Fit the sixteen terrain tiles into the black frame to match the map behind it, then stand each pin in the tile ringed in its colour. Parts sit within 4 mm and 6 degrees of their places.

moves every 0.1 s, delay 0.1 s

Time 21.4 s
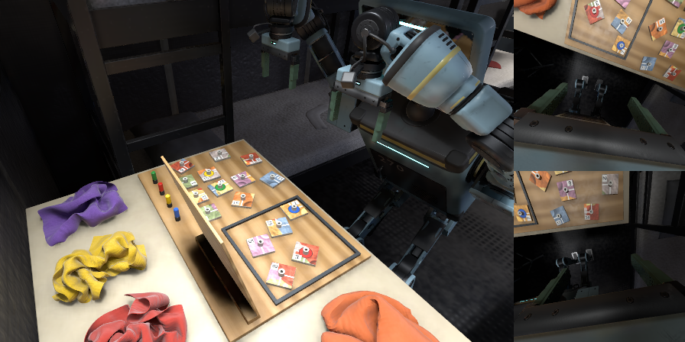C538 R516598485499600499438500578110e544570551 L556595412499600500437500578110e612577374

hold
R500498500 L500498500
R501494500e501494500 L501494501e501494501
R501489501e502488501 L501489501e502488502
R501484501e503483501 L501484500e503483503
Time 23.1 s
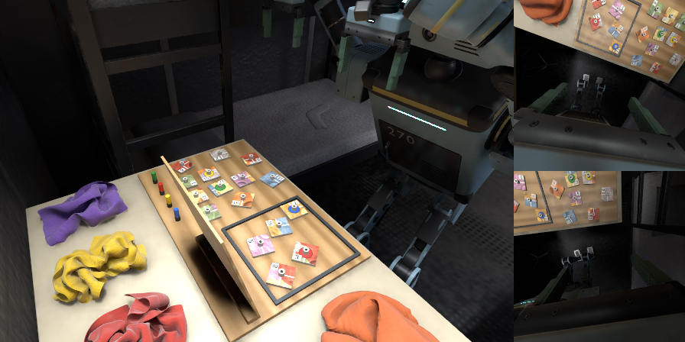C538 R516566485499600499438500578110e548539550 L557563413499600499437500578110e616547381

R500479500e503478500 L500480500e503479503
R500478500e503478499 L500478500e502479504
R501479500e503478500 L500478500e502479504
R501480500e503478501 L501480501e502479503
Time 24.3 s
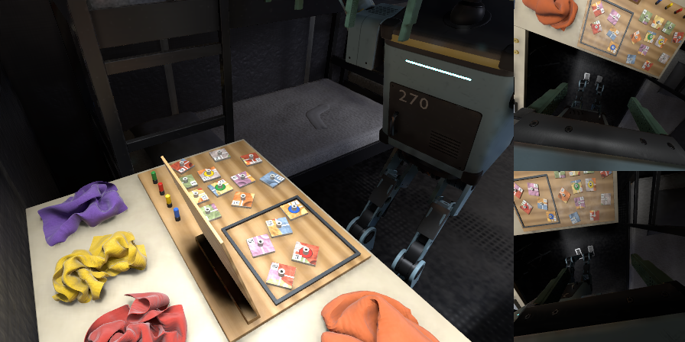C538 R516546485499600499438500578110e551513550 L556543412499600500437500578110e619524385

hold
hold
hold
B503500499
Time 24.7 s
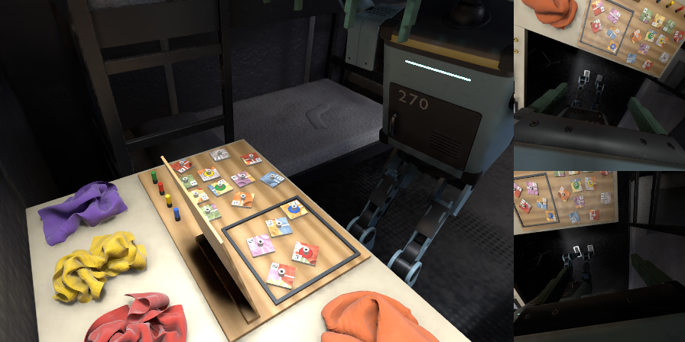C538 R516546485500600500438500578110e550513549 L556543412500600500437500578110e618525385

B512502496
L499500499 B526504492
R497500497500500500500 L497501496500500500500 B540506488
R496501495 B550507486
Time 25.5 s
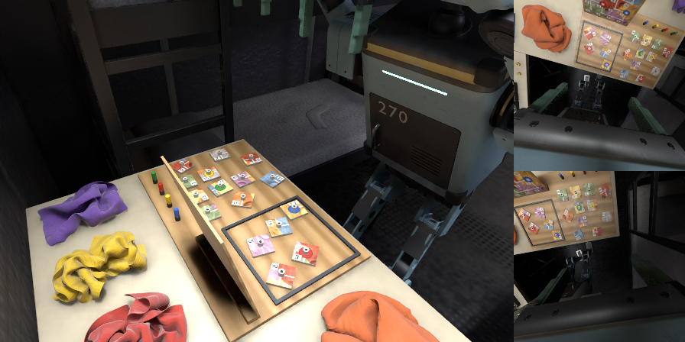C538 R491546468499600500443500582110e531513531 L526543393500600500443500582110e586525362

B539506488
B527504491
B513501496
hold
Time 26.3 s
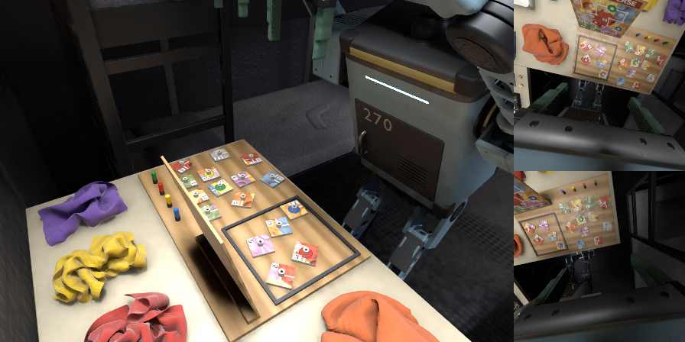C538 R483545464499600499446500584110e524513525 L516542388499600500445500584110e575525354

hold
hold
hold
hold
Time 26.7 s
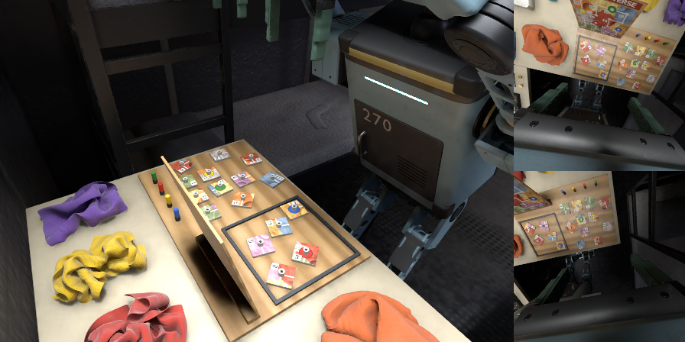C538 R483545464499600500446500584110e524513525 L516542388499600500445500584110e575525354

R499505505500500500460
R499512513500500500460
R498522526500500500460
R497531536500500500460
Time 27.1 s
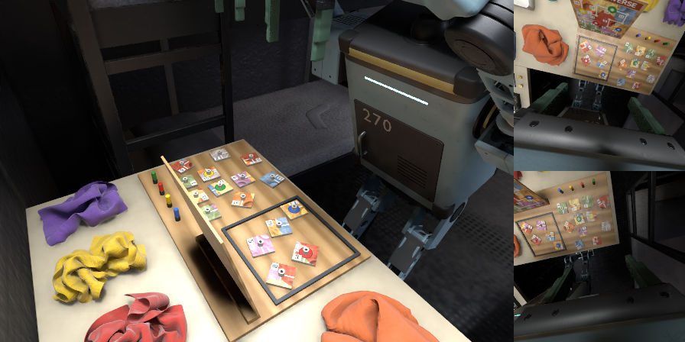C538 R482549467499600500446500584085e523515528 L515543387499600500445500584110e574525354

R497540539500501500460
R497545538500501500465
R496547534
R496548530e500540528
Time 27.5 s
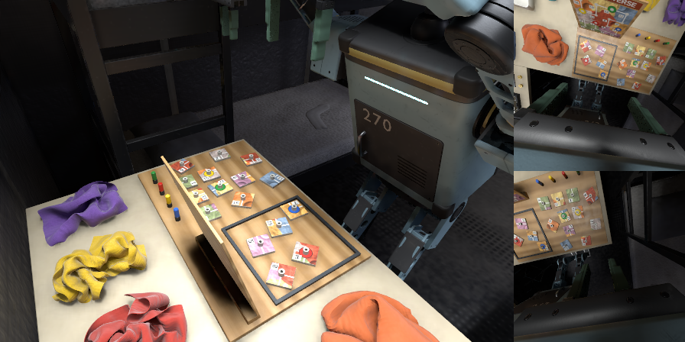C538 R480570486499600499446501584028e522536548 L516543388499600500445500584110e574525354

R495552525e501539523
R494554520501501500500e494549519
R492553512e487556513
R491550505e491541507
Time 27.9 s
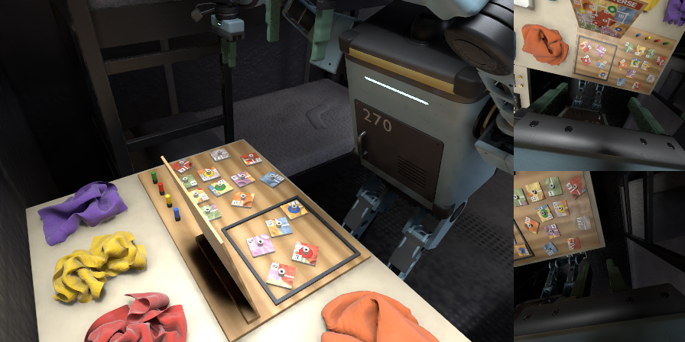C538 R478594494499600499446500584028e519558557 L516542387499600500445500584110e575525354

R490550498e493527502
R488553491e485533495
R486549485
R486540482501500499500e476559484
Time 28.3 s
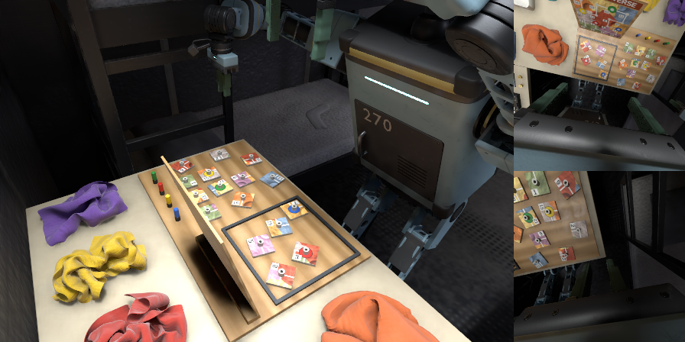C538 R473616490500600499446500584028e513574555 L516543387499600500445500584110e574525354

R486531480e478554479
R485530475e480543476
R482532466e477533469
R479532458500501500500e474527462
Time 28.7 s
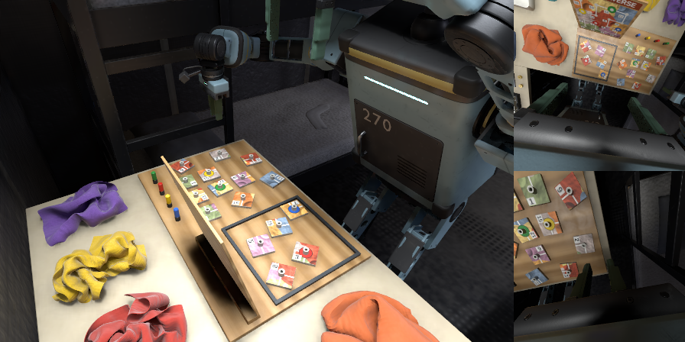C538 R466631478500600500446500584028e503594543 L516542388499600500445500584110e574525354

R476528453e474523457
R475524451e475516455
R475519449e477513451
R476515450e480512449
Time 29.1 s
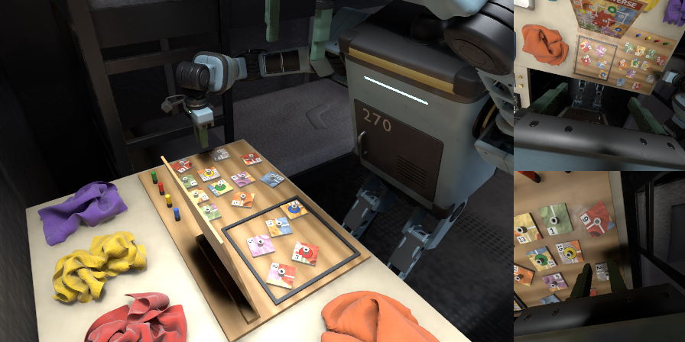C538 R457640459500600500447500584028e494601528 L515543387499600500445500584110e574525354

R477512452
R480508459
R486504472
R492505485
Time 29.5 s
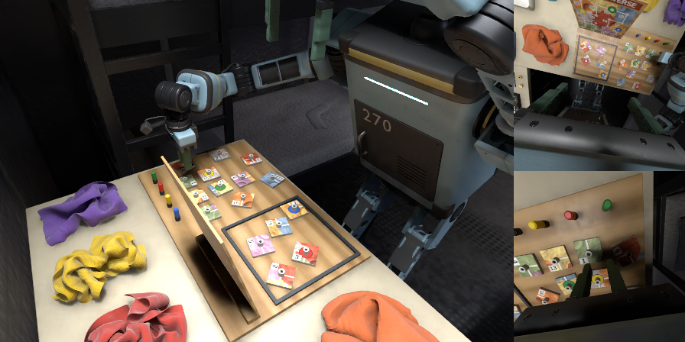C538 R447645438500600501446499584028e487605503 L515543387499600500445500584110e574525354

R497507495
R499507500
R500505501
R500502500
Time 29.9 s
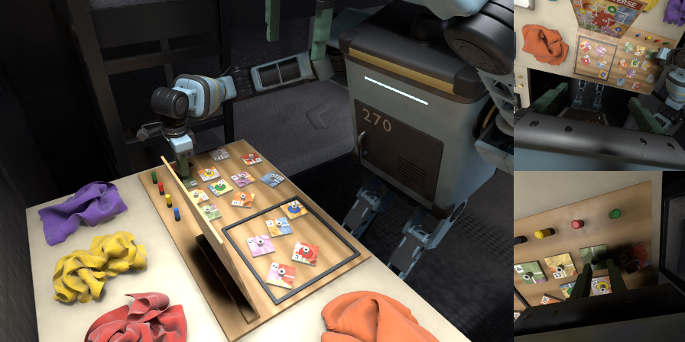C538 R447647436500600500447500584028e487606502 L516543387499600500445500584110e574525354

hold
R500500500
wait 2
R503505496
R505510493499500500500
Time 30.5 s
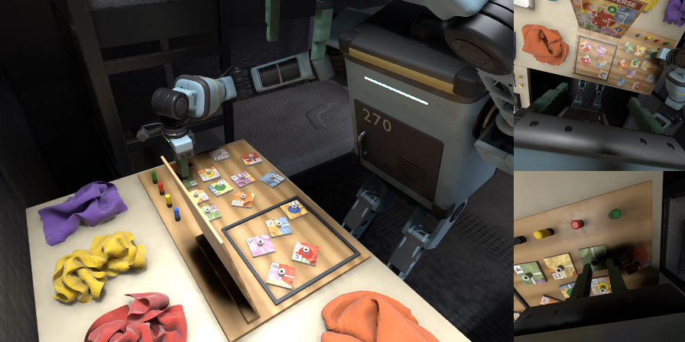C538 R447648436500600500447500585028e487607501 L516542387499600500445500584110e574525354

R504512494
R501511498
R500510500
R500508501
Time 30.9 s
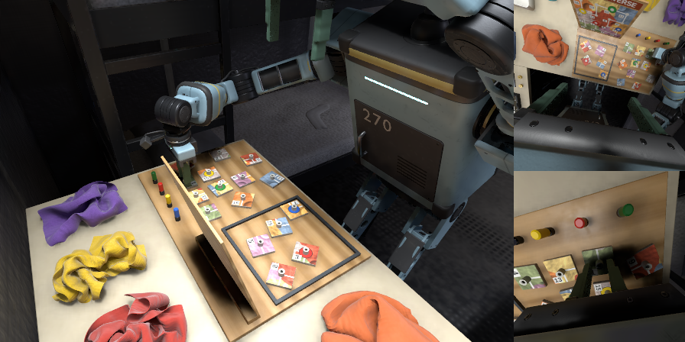C538 R448653434500600499446501584028e488609501 L516543387499600500445500584110e574525354

hold
hold
R499500500500500501479
hold
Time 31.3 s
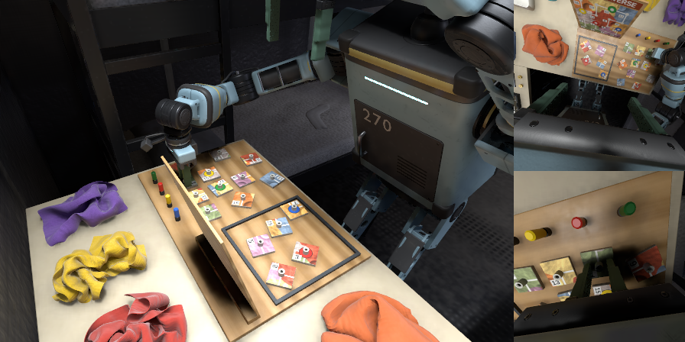C538 R448654434500600499446501584028e488610501 L516542387499600500445500584110e574525354

R500500500
hold
hold
hold
R500493500
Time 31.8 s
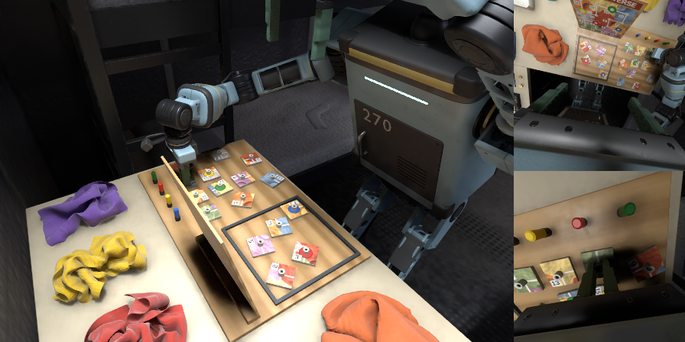C538 R448654434499600499446500584013e488610501 L516542387499600500445500584110e574525354

R501486499
R507484495
R515486490
R529488481e498497494
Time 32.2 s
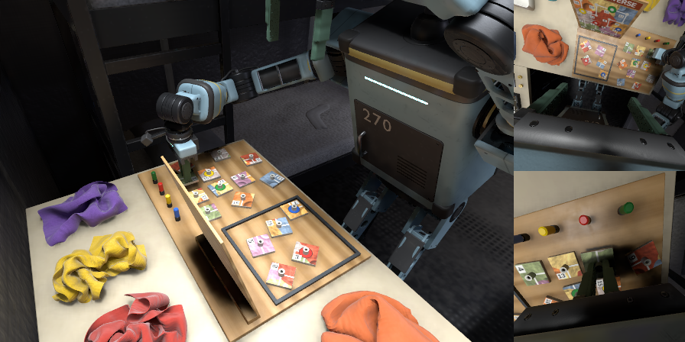C538 R451648432499600499447500585013e487608500 L516542387499600500445500584110e574525354

R542490473500499500500e496492492
R549493468e494490488
R552496466500499499500e494489483
R554497465e496494476
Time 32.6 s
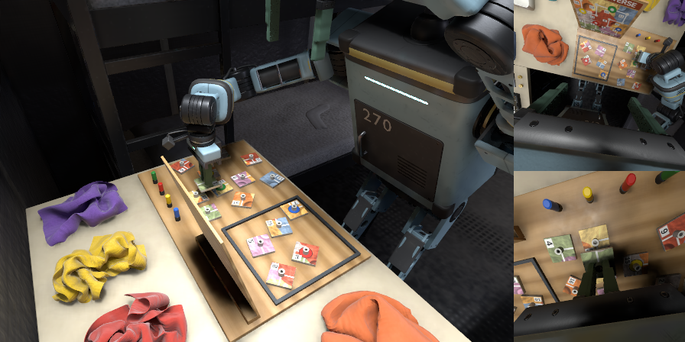C538 R469645421498600499446500584013e486606498 L516543387500600500445500584110e574525354

R553497465e497493471
R554500465500499500500e497493467
R553498465500499500500e499492463
R553500466e503498459
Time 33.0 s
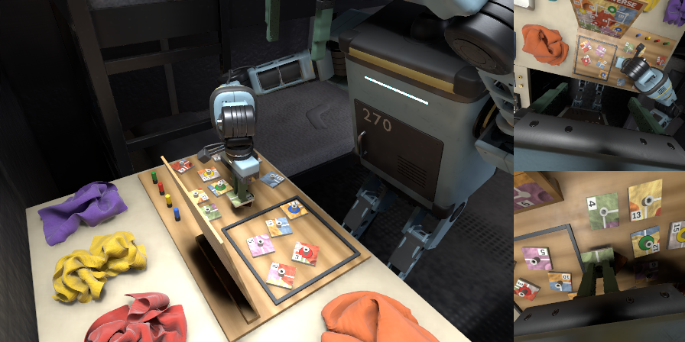C538 R497644405499600499445500583013e484602481 L515543387500600500445500584110e574525354

R553500465500499500500e506496456
R554502465e509495453
R553501465500499500500e513497452
R553503466
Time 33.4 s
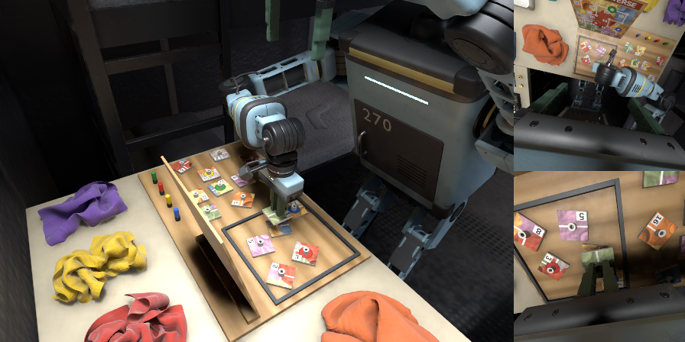C538 R518644392499600500444500583013e487600465 L516542387499600500445500584110e575525354

R552503466
R550503468499499500500
R546505471
R534508478
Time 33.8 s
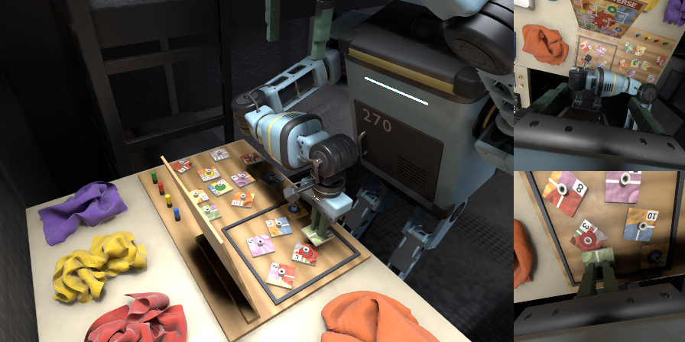C538 R543646376499600499443500582013e501603440 L516542387499600500445500584110e574525354

R521510487
R509511495
R501509499
R499505500
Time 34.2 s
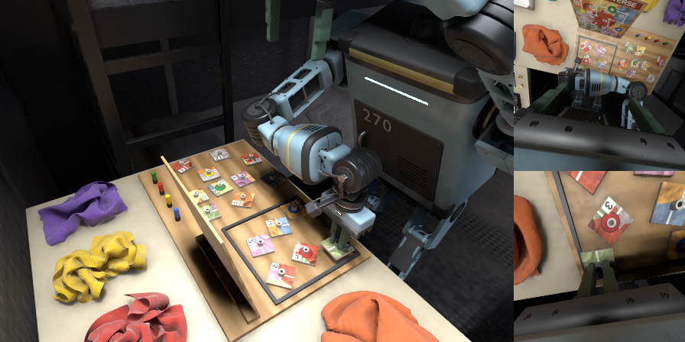C538 R549651373499600499443500582013e505605436 L516543387499600500445500584110e574525354

R500502500
R500501500
hold
hold
R502501501500499499500
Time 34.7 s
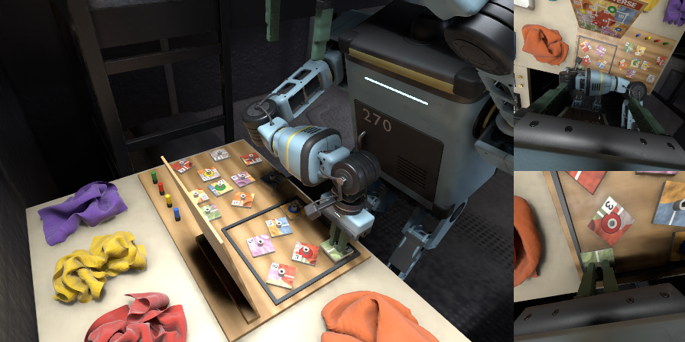C538 R549651373499600499443500582013e505605437 L516542387499600500445500584110e574525354

R504501503
R503501502
R501502501
R500504500e499498500
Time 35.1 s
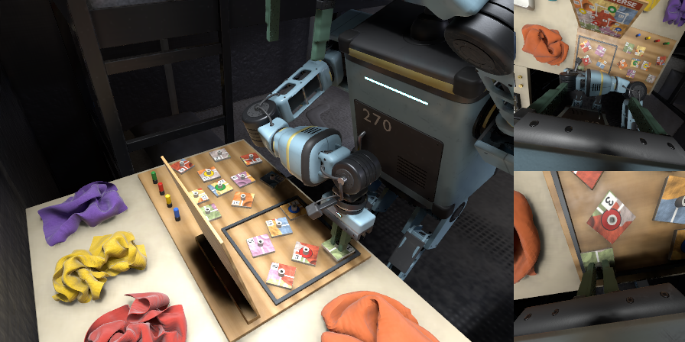C538 R550652373500600499442501581013e505606437 L516542387499600500445500584110e574525354

R500506500
R501506499
R503505499
hold
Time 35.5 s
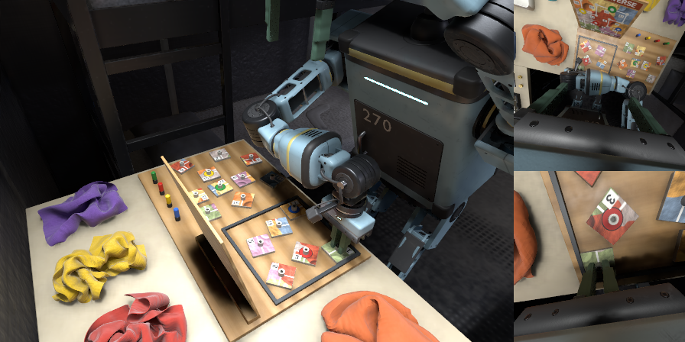C538 R550654373500600499442501581013e505606437 L516542387499600500445500584110e574525354

hold
R501501500500500500515
hold
hold
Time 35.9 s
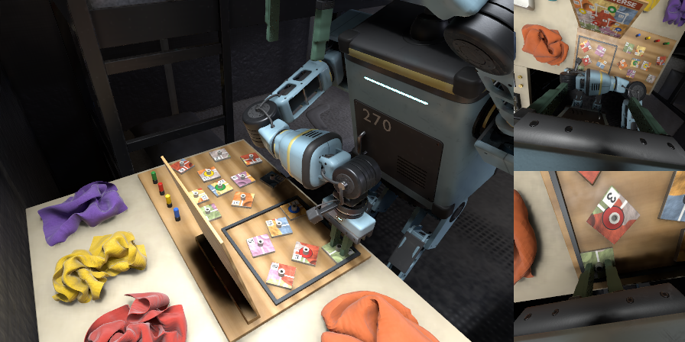C538 R551654373500600499442501581028e505606437 L516543387499600500445500584110e574525354

hold
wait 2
R500490500
R499482501
R496483505500499500500
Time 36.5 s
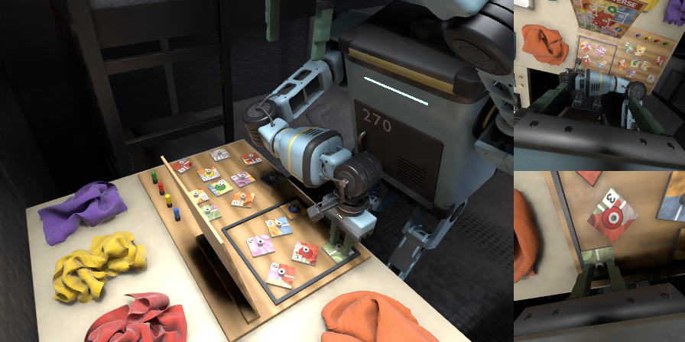C538 R551651373500600499442501581028e505606437 L516542387499600500445500584110e574525354

R491489513500497500500
R483492525500495500500
R476495536500493500500
R471498542500492500500
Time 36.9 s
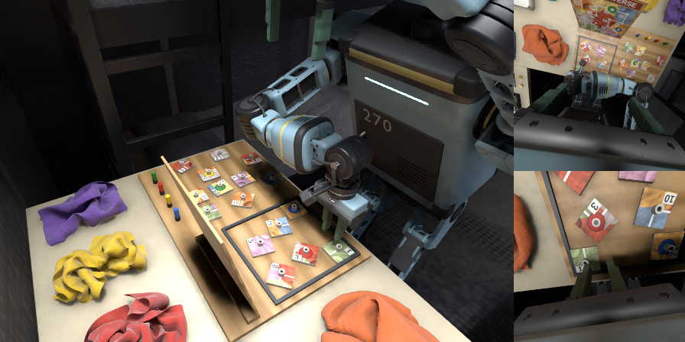C538 R543647383500600498436501577028e497604446 L516543387499600500445500584110e574525354

R470500545501492500500e475496547
R471502544501492500500
R473503539500493500500
R481504529500495500500
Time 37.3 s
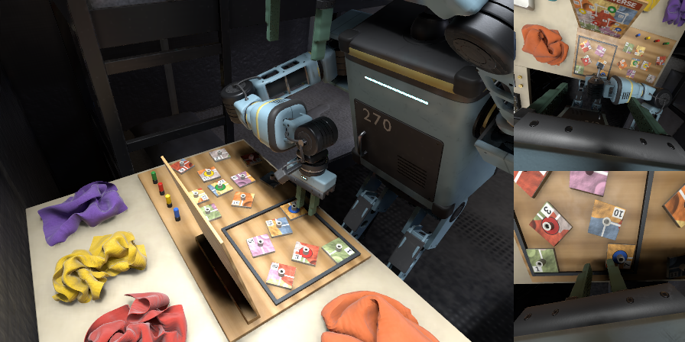C538 R530647402500600498428501569028e487603467 L516543387499600500445500584110e575525354

R489503517501497500500
R495505507501498500500
R498507502
R500505500
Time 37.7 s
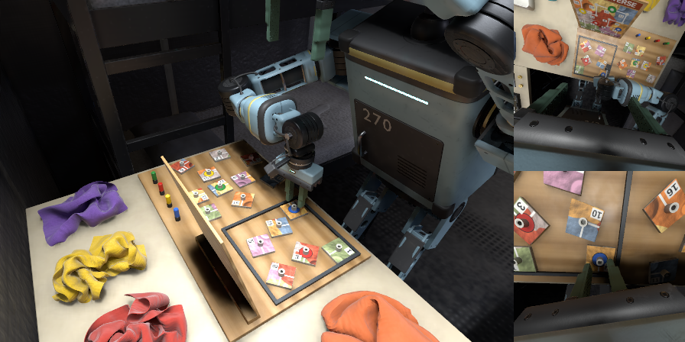C538 R527649407500600499425501566028e486603473 L516543387499600500445500584110e575525354

R500502500
R500501500
hold
hold
hold
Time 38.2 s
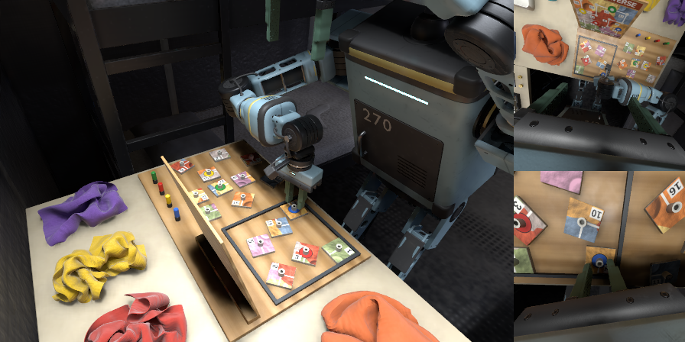C538 R527650407500600499425501566028e486604473 L516542387499600500445500584110e574525354

R500505500
R500509501
R499509501
R499507500
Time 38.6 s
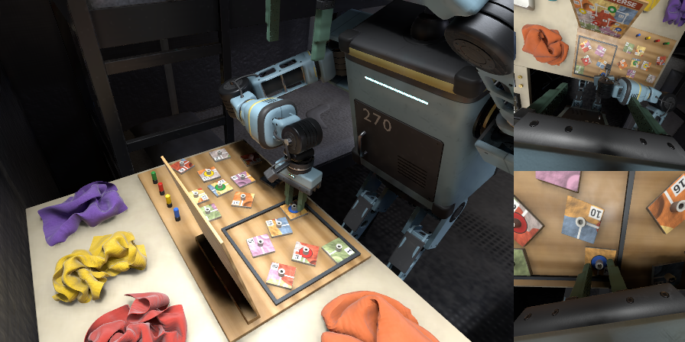C538 R527653407500600499425501566028e487605474 L516543387499600500445500584110e574525354

R500504500
hold
hold
R500500500500500500479
hold
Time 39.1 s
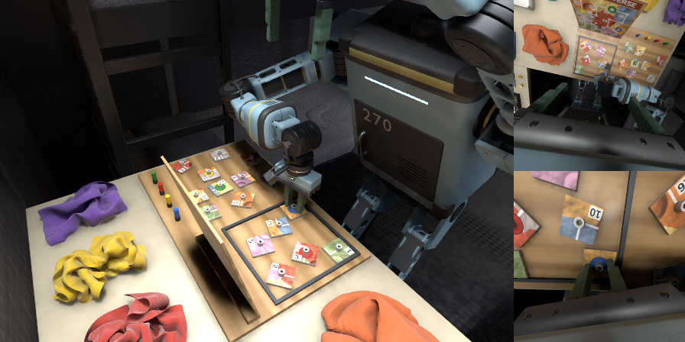C538 R527654407500600499425501566028e487606474 L516542387499600500445500584110e574525354

hold
hold
hold
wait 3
R500493500
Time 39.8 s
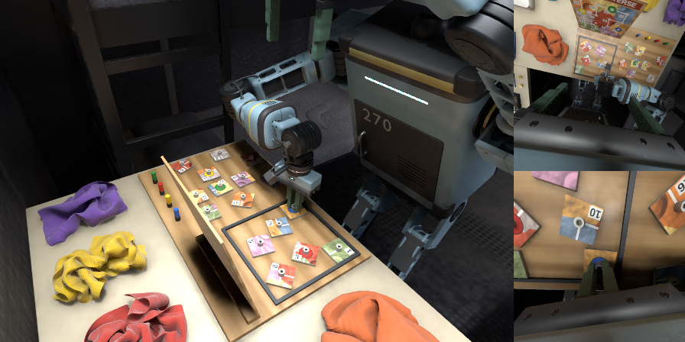C538 R527654407500600499425501566012e487606474 L516542387499600500445500584110e574525354

R499486501500501500500
R496484505500505500500
R490486511500510500500
R480487522500519500500e493491528
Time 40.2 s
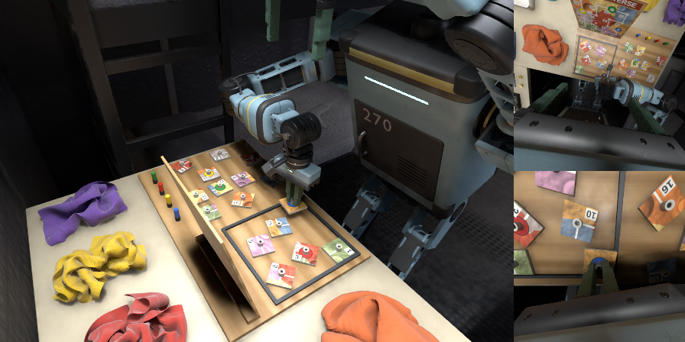C538 R525648409500600499431501572012e485603477 L516542387499600500445500584110e575525354

R472489532500528500500e494490542
R468493537500533500500
R466496539500535500500
R465499540501536499500
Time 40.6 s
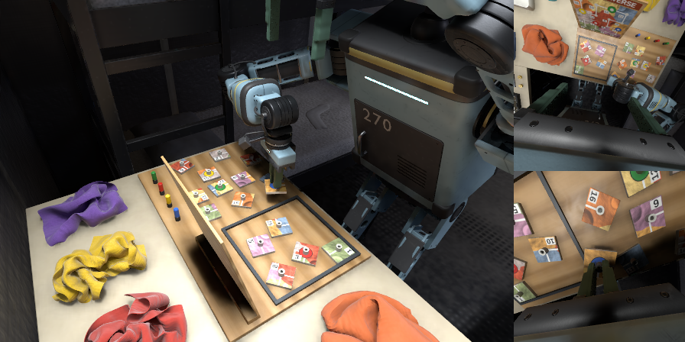C538 R511644425500600498472501596012e484600498 L516543388499600500445500584110e574525354

R465499540501536500500
R465501540500536500500
R465502539500536500500
R467504538501534500500
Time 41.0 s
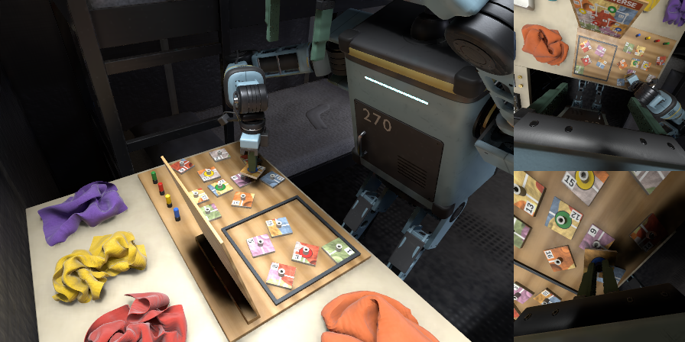C538 R496645440501600498521501598012e487597515 L516543387499600500445500584110e575525354

R470505534501531501500e513487534
R478508525500523501500e511491524
R486510515500514500500
R494511507500506500500
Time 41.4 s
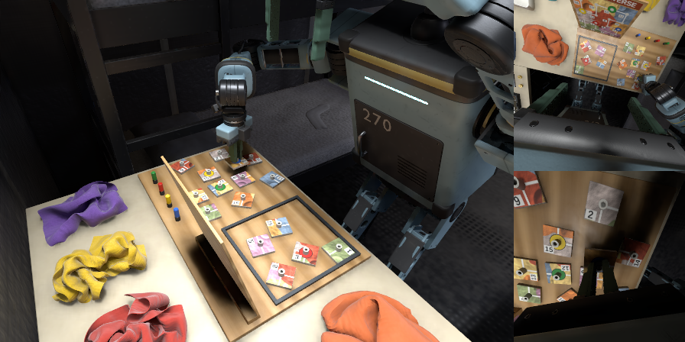C538 R484648453500600499560501580012e494593531 L516542388499600500445500584110e575524354

R498510502
R500506500
hold
hold
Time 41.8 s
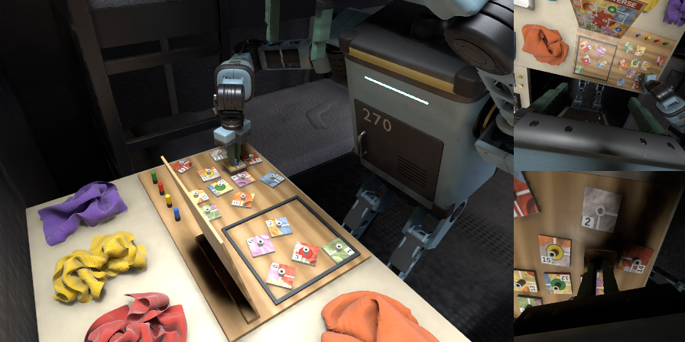C538 R484651454500600499561501579012e494594531 L516543387499600500445500584110e574525354

hold
R500502499
R500503499500499500500
R500505499
R500506500
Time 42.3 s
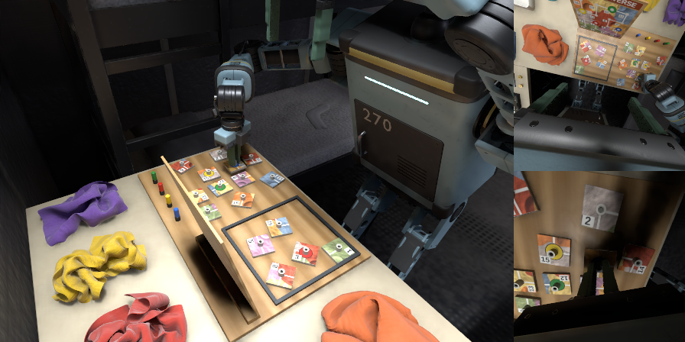C538 R484652453500600499560501580012e494594531 L516542387499600500445500584110e575525354

R500506500
R500504500
R500502500
hold
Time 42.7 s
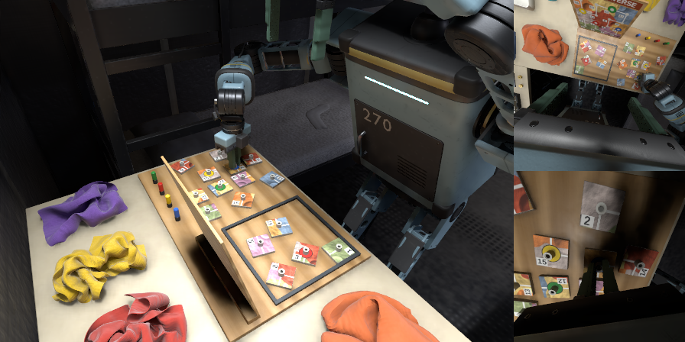C538 R484654453500600499560501580012e494595531 L516542387499600500445500584110e575525354

hold
R500500500500500500516
hold
hold
hold
